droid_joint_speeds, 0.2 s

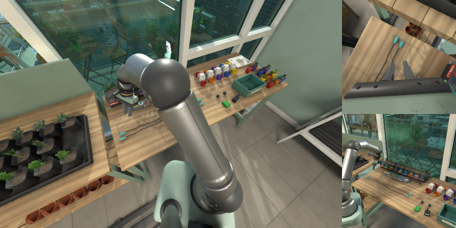R joints -58 35 -9 88 28 68 56, 312 478 132, -35 12 -93, 31 95 0, 23. Torso joints 466. Base. Head 11 56. Camera 2 164 665, 55 11 -83, 20 -98 0

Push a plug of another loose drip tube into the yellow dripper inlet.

[0.25, -0.02, 0.30, 0.46, 1.00, -0.31, 0.15, 0.79, 0.000, 0.000, 0.000, 0.00, 0.00, 0.00]
